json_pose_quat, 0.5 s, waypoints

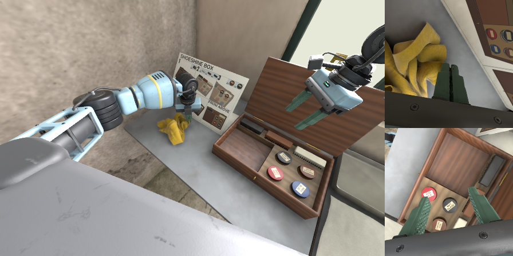R 541 -156 262, -8 31 -95, 95 32 3, 61. L 619 211 39, 3 -2 -100, 37 -93 3, 2. Base. Head 20 50. Camera 160 26 562, 60 22 -77, 34 -94 0
{"right": {"position": [0.541, -0.156, 0.262], "rotation": [0.125, -0.575, -0.802, -0.106], "gripper": 0.061}, "left": {"position": [0.619, 0.211, 0.039], "rotation": [0.011, 0.982, 0.188, 0.011], "gripper": 0.002}, "base": [0.000, 0.000, 0.000], "head": [0.349, 0.873]}

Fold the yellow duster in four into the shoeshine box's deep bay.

{"right": {"position": [0.485, -0.154, 0.247], "rotation": [0.225, -0.609, -0.722, -0.240]}, "left": {"position": [0.591, 0.189, 0.142], "rotation": [0.045, 0.989, 0.140, 0.029], "gripper": 0.000}}
